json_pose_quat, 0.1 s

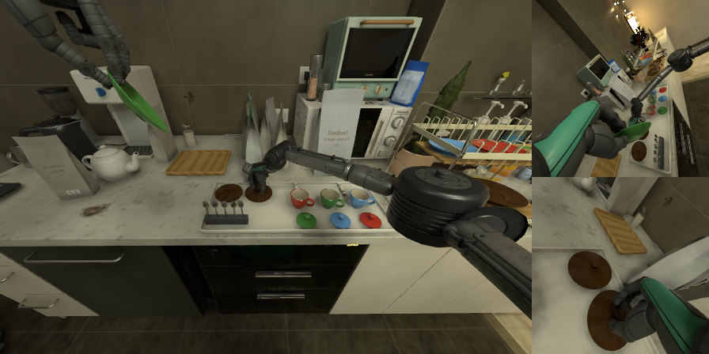R 663 30 37, 0 0 -100, 82 57 0, 24, tips 15 27 125, 24 67 126, 6 66 126, -10 40 66, -21 39 59. L 425 220 438, 14 -21 -97, -56 79 -25, 0, tips 15 -40 124, 24 -53 126, 6 -54 125, -10 -43 56, -22 -41 51. Base. Head 0 30. Camera 138 0 470, 81 0 -59, 0 -100 0
{"right": {"position": [0.663, 0.030, 0.037], "rotation": [0.001, 0.461, 0.887, 0.000], "gripper": 0.024, "thumb": [0.015, 0.027, 0.125], "index": [0.024, 0.067, 0.126], "middle": [0.006, 0.066, 0.126], "ring": [-0.010, 0.040, 0.066], "little": [-0.021, 0.039, 0.059]}, "left": {"position": [0.425, 0.220, 0.438], "rotation": [0.035, -0.298, 0.946, -0.120], "gripper": 0.000, "thumb": [0.015, -0.040, 0.124], "index": [0.024, -0.053, 0.126], "middle": [0.006, -0.054, 0.125], "ring": [-0.010, -0.043, 0.056], "little": [-0.022, -0.041, 0.051]}, "base": [0.000, 0.000, 0.000], "head": [0.001, 0.519]}

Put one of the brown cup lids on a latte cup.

{"right": {"position": [0.662, 0.030, 0.037], "gripper": 0.014, "thumb": [0.015, 0.033, 0.125], "index": [0.024, 0.060, 0.126], "middle": [0.006, 0.061, 0.126], "little": [-0.021, 0.039, 0.060]}, "left": {"position": [0.424, 0.220, 0.439], "thumb": [0.017, -0.053, 0.119], "index": [0.022, -0.045, 0.123], "middle": [0.006, -0.048, 0.121], "little": [-0.021, -0.040, 0.051]}, "head": [0.002, 0.521]}
